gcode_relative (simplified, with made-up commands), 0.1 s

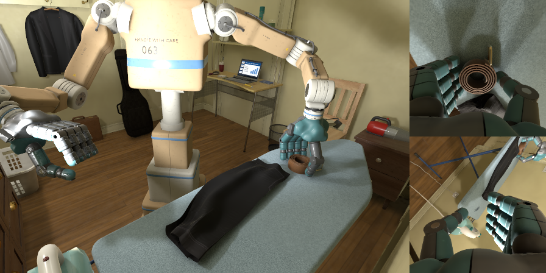R 577 -122 1027, 12 81 -58, -23 59 78, 45, tips 0 -37 180, 43 33 183, 14 33 183, -14 33 183, -43 33 183. L 303 562 911, -1 0 -100, 96 28 -1, 81, tips 0 55 180, 43 -51 184, 14 -51 184, -14 -51 184, -43 -51 184. Camera 1027 275 1359, -89 -9 -45, -11 99 1

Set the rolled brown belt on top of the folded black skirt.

T1 G91 G1 X0.0 Y0.0 Z0.0 A0.0 B0.0 C0.0 S44.0
T2 G91 G1 X0.2 Y0.0 Z2.4 A0.0 B0.0 C0.0 S65.3
T2 M100 (thumb) 0.0 -1.8 -0.9
T2 M100 (index) 0.0 0.9 -0.9
T2 M100 (middle) 0.0 1.5 -0.9
T2 M100 (ring) 0.0 1.5 -0.9
T2 M100 (little) 0.0 0.9 -0.9
